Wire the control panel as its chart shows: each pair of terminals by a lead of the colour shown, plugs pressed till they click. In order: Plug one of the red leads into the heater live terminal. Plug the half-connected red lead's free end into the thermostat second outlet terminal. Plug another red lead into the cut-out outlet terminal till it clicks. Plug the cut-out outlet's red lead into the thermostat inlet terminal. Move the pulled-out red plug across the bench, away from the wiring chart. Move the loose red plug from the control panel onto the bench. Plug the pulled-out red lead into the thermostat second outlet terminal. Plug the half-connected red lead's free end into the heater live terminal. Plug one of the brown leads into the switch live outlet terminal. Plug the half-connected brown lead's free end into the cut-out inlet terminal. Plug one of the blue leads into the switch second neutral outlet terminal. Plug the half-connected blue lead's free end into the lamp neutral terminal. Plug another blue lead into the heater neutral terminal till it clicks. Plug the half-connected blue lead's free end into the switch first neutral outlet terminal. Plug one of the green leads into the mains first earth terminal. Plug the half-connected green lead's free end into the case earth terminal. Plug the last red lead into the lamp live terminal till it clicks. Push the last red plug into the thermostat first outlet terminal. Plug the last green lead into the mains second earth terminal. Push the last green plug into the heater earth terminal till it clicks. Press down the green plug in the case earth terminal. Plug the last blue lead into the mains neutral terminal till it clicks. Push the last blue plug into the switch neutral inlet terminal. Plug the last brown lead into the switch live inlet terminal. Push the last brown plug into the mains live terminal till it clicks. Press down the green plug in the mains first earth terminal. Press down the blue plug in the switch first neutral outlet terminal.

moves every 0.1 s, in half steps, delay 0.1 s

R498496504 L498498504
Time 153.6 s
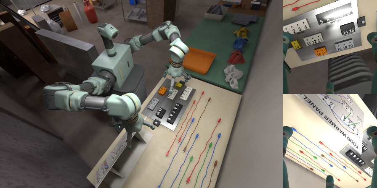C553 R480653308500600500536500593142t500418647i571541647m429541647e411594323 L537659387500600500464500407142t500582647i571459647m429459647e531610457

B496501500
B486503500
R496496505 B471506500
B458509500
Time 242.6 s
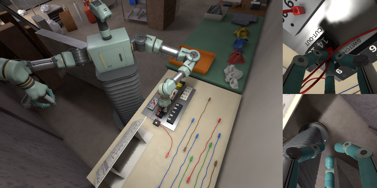C553 R368632342500600500409500541023t500480647i517509646m483509646e314601377 L522718374498600498576503565007t500512645i510494645m490494645e570644426

L501432501501514499500t500502500
L500438500501528499500m499500500
L499452501503540497500
L499466501503548494500
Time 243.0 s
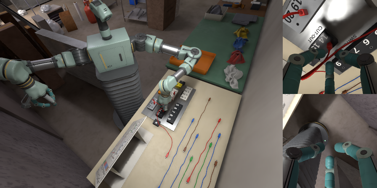C553 R368632342500600500409500541023t500480647i517509646m483509646e314601377 L522709375498600498580502560020t500518647i516491647m484491647e571640426

L499476499503550494500
L500480494503550494500
L502484490503550494500
L500486489502550493500
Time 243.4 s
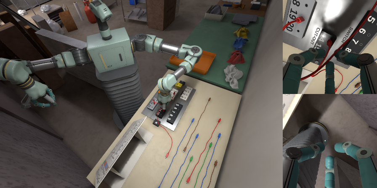C553 R368632342500600500409500541023t500480647i517509646m483509646e314601377 L522705374501600500593499538020t500518647i516491647m484491647e571636424

L501488486500550494500
L501490483500550494500
L502490482499550493500e488478475
L501492480500552492500e486474470
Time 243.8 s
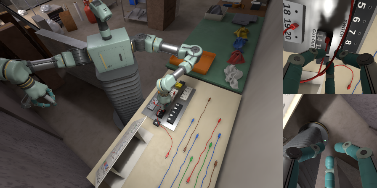C553 R368632342500600500409500541023t500480647i517509646m483509646e314601377 L523703371504600500600496508020t500518647i516491647m484491647e569632420

L501492480499552490500
L500494479498550491500
L501494477498550491500
L501494477498550491500
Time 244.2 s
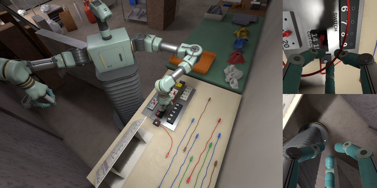C553 R368632342500600500409500541023t500480647i517509646m483509646e314601377 L523702368509600498597491480020t500518647i516491647m484491647e567628416

L502494476498550491500
L502496476496550490500
L501496475495550491500
L503496473495550491500
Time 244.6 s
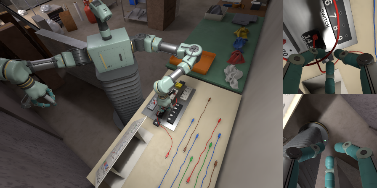C553 R368632342500600500409500541023t500480647i517509646m483509646e314601377 L523702364512599494589487457020t500518647i516491647m484491647e566627414

L501496472493550493500
L503496470492550491500
L503496468489550491500
L504496466489550491500
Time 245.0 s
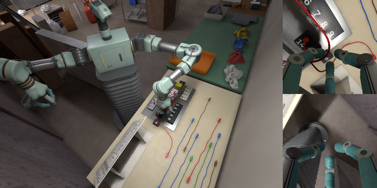C553 R368632342500600500409500541023t500480647i517509646m483509646e314601377 L524702358514598487571480433021t500518647i516491647m484491647e565625413

L504496463489548491500i499501499
L503496462488548492500
L505498461488548492500i498503499
L506498456485548492500
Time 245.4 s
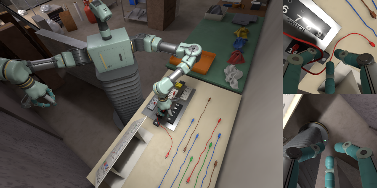C553 R368632342500600500409500541023t500480647i517509646m483509646e314601377 L524702352514596477550473418023t500518647i518487648m484491647e565625413

L508496452483550494500i496507498e503500506
L507496448480550493500i495511497e504502504
L507494442479548495500i495516496e505504509
L507494437478548496500i494521495e505508506
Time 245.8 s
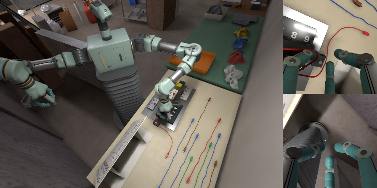C553 R368632342500600500409500541023t500480647i517509646m483509646e314602377 L524703347510594468529467410028t500518647i518477649m484491647e565625413

L509496430475548496500i493525495
L510496423473548497500i493532494
L507508431476548500500i495519495
L508518438474546502500i501499501
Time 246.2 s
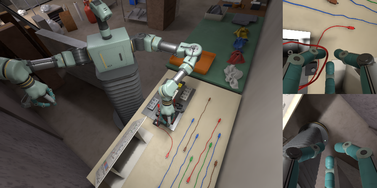C553 R368632342500600500409500541023t500480647i517509646m483509646e314601377 L525702335501589454502454411016t500518647i513498644m484491647e566628414

L508518438473544503500i503492503
L508526438471544504500i503491503
L508534435471542507500i502495502
L508544435470540509500
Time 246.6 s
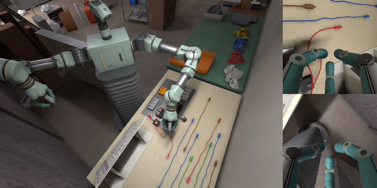C553 R368632342500600500409500541023t500480647i517509646m483509646e313601377 L526706324487582444482443420019t500518646i515493646m484491647e566634415

L508552438471538510500
L509554445473534509500
L509552454474528510500
L509550459476524509500
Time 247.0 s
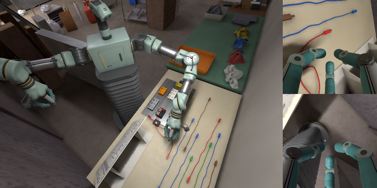C553 R368632342500600500409500541023t500480647i517509646m483509646e313601377 L527713315472574438471432432020t500518646i515492647m484491647e564640413

L507554464477524510500e460634501
L506560462475524512500e442646496
L507558466478520512500e434630487
L505550473484514509500
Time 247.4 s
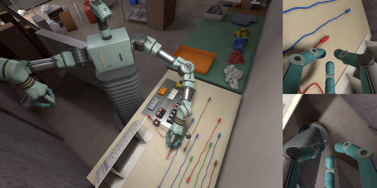C553 R368632342500600500409500541023t500480647i517509646m483509646e314601377 L527723307458563434467422447020t500518646i515492647m484491647e556663412

L502530485490508507500
L499516493
L499504499497502500500
L499498501
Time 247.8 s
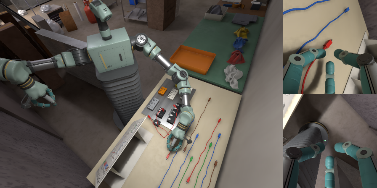C553 R368632342500600500409500541023t500480647i517509646m483509646e314601377 L528728304453557433468418453020t500518646i515492647m484491647e551669410

hold
hold
hold
hold
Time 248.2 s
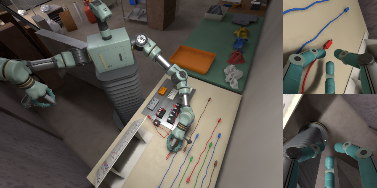C553 R368632342500600500409500541023t500480647i517509646m483509646e314601377 L528728304453557433467418453020t500518646i515492647m484491647e551670410

hold
hold
hold
hold
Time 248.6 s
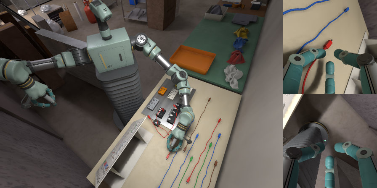C553 R368632342500600500409500541023t500480647i517509646m483509646e314601377 L528728304453557433467418453020t500518646i515492647m484491647e551669410

hold
hold
hold
hold
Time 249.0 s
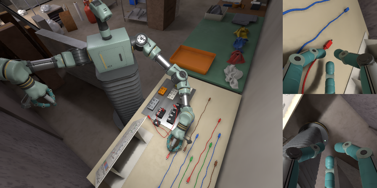C553 R368632342500600500409500541023t500480647i517509646m483509646e314601377 L528728304453557433467418453020t500518646i515492647m484491647e551669410

hold
hold
hold
hold
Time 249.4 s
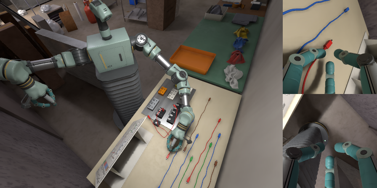C553 R368632342500600500409500541023t500480647i517509646m483509646e314601377 L528728304453557433467418453020t500518646i515492647m484491647e551669410

hold
hold
hold
hold
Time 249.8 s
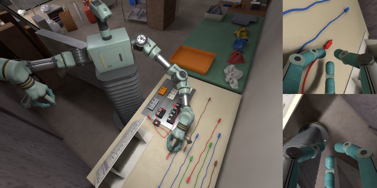C553 R368632342500600500409500541023t500480647i517509646m483509646e314601377 L528728304453557433467418453020t500518646i515492647m484491647e551669410

L492502488
L484510471501500499500
L475520452
L473526446503500497500
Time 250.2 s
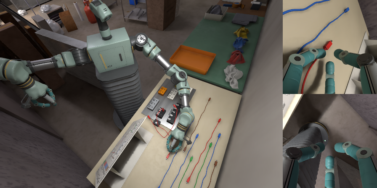C553 R368632342500600500409500541023t500480647i517509646m483509646e314601377 L527729302453557433467418453020t500518646i515492647m484491647e549670408

L478530458
L485530478
L493522495
hold
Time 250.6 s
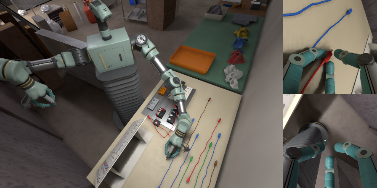C553 R368632342500600500409500541023t500480647i517509646m483509646e314601377 L524734294453559434466419452020t500518646i515492647m484491647e537671398

Li501498500
Li501497500m500497501
Li501496500m500496501
Li501495501
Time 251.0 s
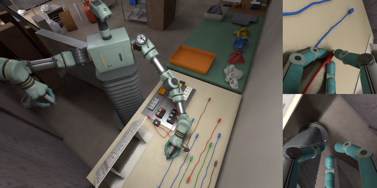C553 R368632342500600500409500541023t500480647i517509646m483509646e314601377 L524735294453558433466419452018t500518646i515494646m485494646e535672396

Lt500498500i485506493m500498501
Li483506490m514506494
Li483506490m516506491
Li484505489m516505492
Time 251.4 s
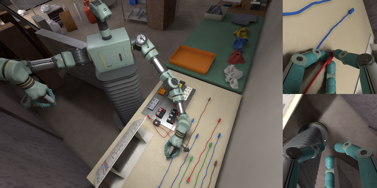C553 R368632342500600500409500541023t500480647i517509646m483509646e314601377 L524735294454559434466419452011t500516646i509498642m485495646e535672396

Li482502489
Lm514502493
hold
hold
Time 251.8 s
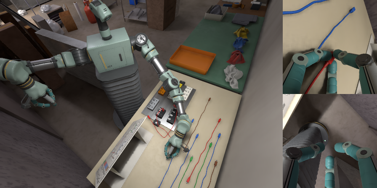C553 R368632342500600500409500541023t500480647i517509646m483509646e314601377 L523736294453559434466419452010t500516646i509500641m486498644e535672396

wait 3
Li488502495m513501497
Li484504489m518504490
hold
hold
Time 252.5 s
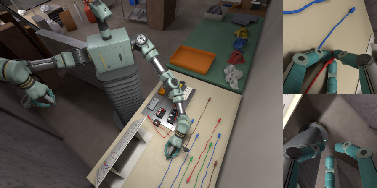C553 R368632342500600500409500541023t500480647i517509646m483509646e314601377 L523736294453559434466419452010t500516646i509501641m486499644e535672397

Lt500499500i483502489m516503491
Lt500498500
Lt500497500
hold
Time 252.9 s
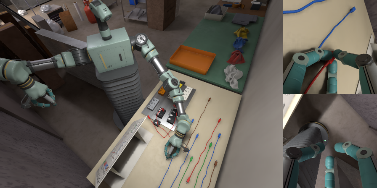C553 R368632342500600500409500541023t500480647i517509646m483509646e314601377 L523736294453559434466419452010t500516647i509502641m487499644e535672397

hold
hold
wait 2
L498494507
hold
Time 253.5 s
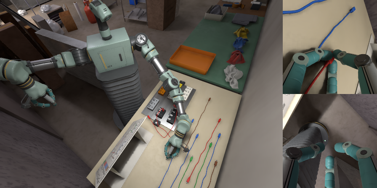C553 R368632342500600500409500541023t500480647i517509646m483509646e314601377 L523736294453559434466419452009t500515647i509502641m487499644e535672396

hold
hold
hold
L500476506501500499500
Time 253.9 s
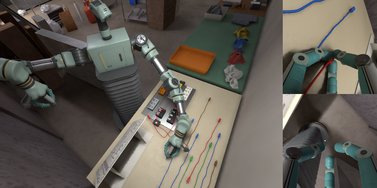C553 R368632342500600500409500541023t500480647i517509646m483509646e314601377 L523735295453559434466419452009t500515647i509502641m487499644e536672397

L498456507506500497500
L495430521513502491500
L488414541522504485500
L482402563529508479500
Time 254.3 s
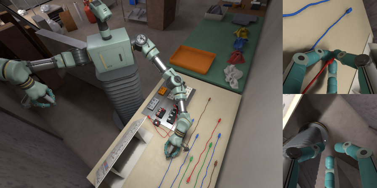C553 R368632342500600500409500541023t500480647i517509646m483509646e314601377 L523729296455563436464422449009t500515647i509502641m487499644e541669399

L475398580536508475500
L473398589539510472500
L473402595541510471500
L473408601541510468500
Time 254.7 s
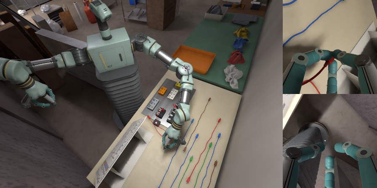C553 R368632342500600500409500541023t500480647i517509646m483509646e314601377 L519712309463580453450440437009t500515647i509502641m487499644e556644403

L474418599538510468500
L483440576529508476500
hold
hold
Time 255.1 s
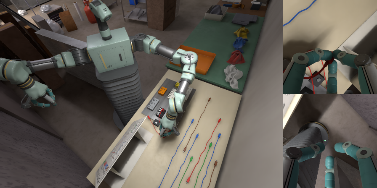C553 R368632342500600500409500541023t500480647i517509646m483509646e314601377 L516703322473591468440458432009t500515647i509502641m487499644e558630403

hold
hold
hold
hold
